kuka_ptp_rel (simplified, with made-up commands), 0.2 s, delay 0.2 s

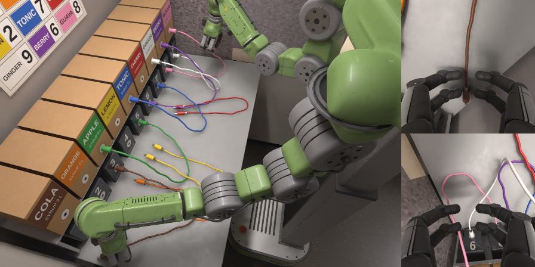R joints 32 -10 66 67 118 154 6, 466 -419 1002, 15 -3 -99, 20 98 0, 24, tips 18 -20 131, 18 20 131, -18 20 131, -18 -20 131. L joints 26 11 45 45 134 120 62, 534 442 884, 2 11 -99, -63 77 7, 21, tips 18 19 130, 18 -18 131, -18 -19 130, -18 18 130. Torso joints 757. Base. Camera 221 503 1721, 19 -53 -83, -96 -27 -4

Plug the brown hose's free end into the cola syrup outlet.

R: PTP_REL {A1 -0.04, A2 -0.05, A3 0.05, A4 0.02, A5 -0.04, A6 0.02, A7 0.01}
R: GRIP(24.7)
L: PTP_REL {A1 0.01, A2 0.28, A3 -0.72, A4 -0.19, A5 0.50, A6 -0.91, A7 0.52}
L: GRIP(11.2)
L: SET_thumb({thumb_x 0.0, thumb_y -3.0, thumb_z 0.0})
L: SET_index({index_x 0.0, index_y 2.0, index_z 0.0})
L: SET_middle({middle_x 0.0, middle_y 2.0, middle_z 0.0})
L: SET_ring({ring_x 0.0, ring_y -2.0, ring_z 0.0})
